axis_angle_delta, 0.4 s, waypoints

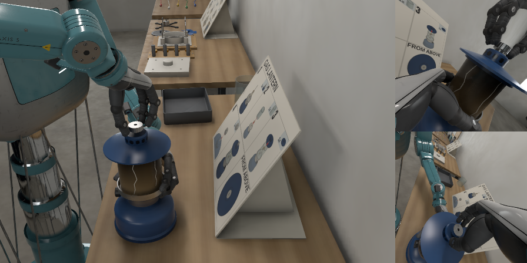R 465 -119 250, 0 -1 -100, 20 98 -1, 37, tips 16 21 124, 24 73 125, 6 73 125. L 463 -119 107, 0 -97 -26, -100 -1 0, 95, tips 16 10 123, 23 -103 124, 4 -97 126. Base. Camera 858 -667 608, -37 79 -49, 91 42 -2

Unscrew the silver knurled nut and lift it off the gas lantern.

right position: -0.2 0.1 0.1; rotation: 0.01 0.00 -1.00 28.5; gripper: 3.8; thumb: 0.0 0.0 0.0; index: 0.0 0.0 0.0; middle: 0.1 0.0 0.0
left position: 0.0 0.0 0.0; rotation: 0.81 -0.49 -0.30 0.1; gripper: 7.9; thumb: -0.1 -1.3 0.2; index: -0.4 2.4 0.3; middle: 0.3 0.4 0.0
base: 0.0 -0.1 0.0
